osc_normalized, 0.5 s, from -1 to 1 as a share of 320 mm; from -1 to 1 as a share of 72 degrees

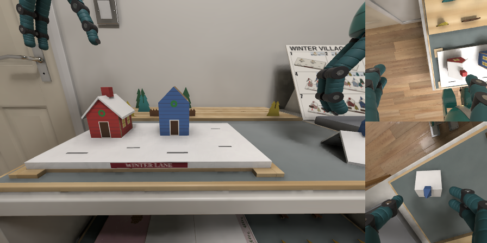R 411 -224 96, -3 -10 -100, 24 97 -10, 75, tips 0 -47 146, 12 46 147, -12 46 147. L 423 320 211, 0 0 -100, 0 -100 0, 126, tips 0 75 145, 12 -74 147, -12 -74 147. Base. Head 11 17. Camera 183 19 122, 94 19 -29, 20 -98 0

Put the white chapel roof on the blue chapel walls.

[-0.001, 0.000, -0.135, 0.000, 0.000, 0.000, -0.20, 0.000, 0.000, 0.000, 0.000, 0.000, 0.000, 0.000, 0.000, 0.000, 0.000, 0.000, 0.000, 0.000, 0.000, 0.000, -1.00, 0.000, 0.000, 0.000, 0.000, 0.000, 0.000, 0.000, 0.000, 0.000, 0.000, 0.000, 0.000, 0.000, 0.000]
